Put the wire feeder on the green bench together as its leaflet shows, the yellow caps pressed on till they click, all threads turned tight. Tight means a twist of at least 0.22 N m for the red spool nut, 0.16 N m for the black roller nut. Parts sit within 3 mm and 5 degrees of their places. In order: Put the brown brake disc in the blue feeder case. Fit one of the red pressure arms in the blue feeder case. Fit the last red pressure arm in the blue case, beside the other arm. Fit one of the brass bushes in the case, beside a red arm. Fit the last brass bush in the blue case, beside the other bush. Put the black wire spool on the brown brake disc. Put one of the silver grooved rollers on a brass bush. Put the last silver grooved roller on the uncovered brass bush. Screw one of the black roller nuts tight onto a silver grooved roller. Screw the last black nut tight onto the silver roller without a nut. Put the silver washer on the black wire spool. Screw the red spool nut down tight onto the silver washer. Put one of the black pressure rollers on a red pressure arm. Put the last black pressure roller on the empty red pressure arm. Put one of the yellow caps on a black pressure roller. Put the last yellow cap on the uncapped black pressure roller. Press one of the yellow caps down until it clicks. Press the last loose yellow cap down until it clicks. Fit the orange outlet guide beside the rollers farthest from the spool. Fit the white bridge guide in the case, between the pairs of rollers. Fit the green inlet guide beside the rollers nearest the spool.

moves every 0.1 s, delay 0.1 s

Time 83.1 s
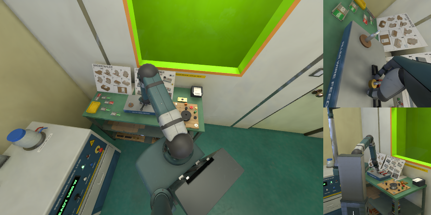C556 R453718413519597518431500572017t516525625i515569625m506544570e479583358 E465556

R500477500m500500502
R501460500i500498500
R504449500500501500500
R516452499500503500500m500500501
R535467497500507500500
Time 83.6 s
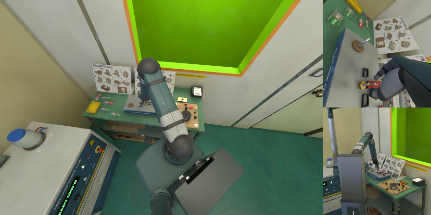C556 R454701413519597518431500572015t516526625i516568625m506544573e483567351 E465556

R551486496499510500500m500499501
R559502496499511500500
R562511496500512499500
R563515496500512499500m500500501
R563515496500513499500
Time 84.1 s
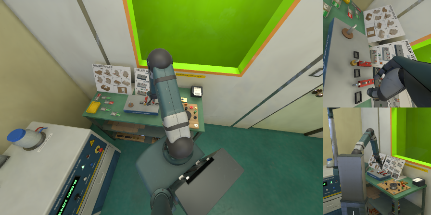C556 R477697411521597515443500582014t516526625i516568625m506543574e494563351 E465556

R564515496500514500500
R564515495500514500500
R564514495500514499500
R563514496500514499500
R564514496500514499500
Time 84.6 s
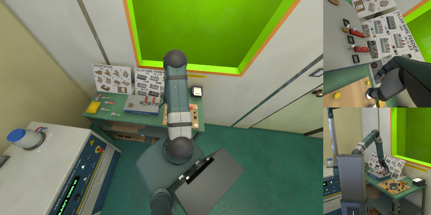C556 R512705407524597508467500594014t516526625i516568625m506543574e514568358 E465556

R564514495500514499500
R564514495500514499500
R564514495500514499500
R564514495500514499500
R564515494500514500500
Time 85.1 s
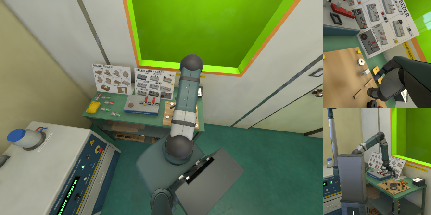C556 R543713405526597502491501600014t516526625i516568625m506543574e533575359 E465556

R564514494500514500500
R559513494500512499500
R550511495500510499500
R534507497501507499500
R517503498
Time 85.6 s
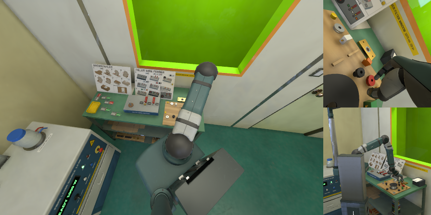C556 R569719402526597496511501599014t516526625i516568625m506543574e546581357 E465556

hold
R501500499
R501500499
hold
hold
